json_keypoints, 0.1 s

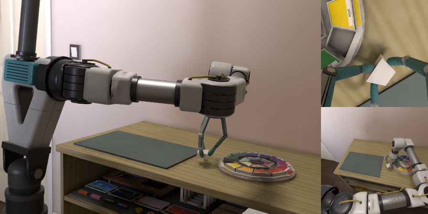R 509 -386 49, -4 8 -100, -46 89 9, 35, tips 0 -7 201, 27 18 201, -28 16 200. Base. Camera -776 -1072 494, 80 56 -19, 58 -81 4
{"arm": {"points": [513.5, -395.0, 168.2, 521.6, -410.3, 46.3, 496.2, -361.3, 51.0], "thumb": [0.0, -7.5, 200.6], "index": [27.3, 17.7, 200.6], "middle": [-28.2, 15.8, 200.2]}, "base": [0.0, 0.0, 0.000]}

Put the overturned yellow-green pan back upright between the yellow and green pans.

{"arm": {"points": [513.6, -366.7, 175.3, 520.1, -374.0, 54.0, 493.7, -343.4, 57.5], "thumb": [0.0, 0.5, 197.9], "index": [18.9, 12.5, 198.7], "middle": [-18.7, 10.1, 198.0]}, "base": [0.0, 0.1, 0.000]}
